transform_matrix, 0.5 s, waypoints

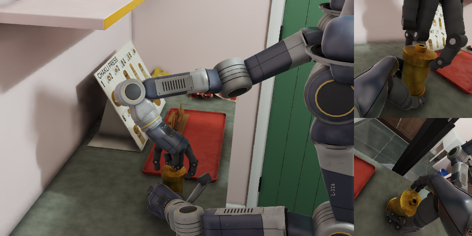R 433 59 915, 0 0 -100, -100 -6 0, 74, tips 15 2 124, 24 91 125, 6 91 125, -10 40 66, -22 39 59. L 429 58 824, 1 -79 -61, -96 17 -23, 58, tips 16 -10 124, 21 -81 125, 4 -85 125, -12 -82 122, -27 -80 109. Base. Camera 121 926 1511, 30 -85 -44, -94 -35 3
right matrix: 0.061 -0.998 -0.003 0.433 -0.998 -0.061 0.000 0.059 0.000 0.003 -1.000 0.915; gripper: 0.074; thumb: 0.015 0.002 0.124; index: 0.024 0.091 0.125; middle: 0.006 0.091 0.125; ring: -0.010 0.040 0.066; little: -0.022 0.039 0.059
left matrix: -0.286 -0.958 0.010 0.429 -0.589 0.167 -0.791 0.058 0.756 -0.232 -0.612 0.824; gripper: 0.058; thumb: 0.016 -0.010 0.124; index: 0.021 -0.081 0.125; middle: 0.004 -0.085 0.125; ring: -0.012 -0.082 0.122; little: -0.027 -0.080 0.109
base: 0.000 0.000 0.000

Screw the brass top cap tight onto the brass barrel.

right matrix: 0.104 -0.995 -0.004 0.431 -0.995 -0.104 -0.001 0.060 0.001 0.004 -1.000 0.914; gripper: 0.055; thumb: 0.015 0.011 0.124; index: 0.024 0.084 0.125; middle: 0.006 0.084 0.125; ring: -0.010 0.041 0.066
left matrix: -0.287 -0.958 0.011 0.429 -0.588 0.167 -0.791 0.058 0.756 -0.233 -0.612 0.824; gripper: 0.043; thumb: 0.014 -0.026 0.123; index: 0.021 -0.073 0.124; middle: 0.004 -0.078 0.124; ring: -0.011 -0.080 0.121; little: -0.028 -0.079 0.109
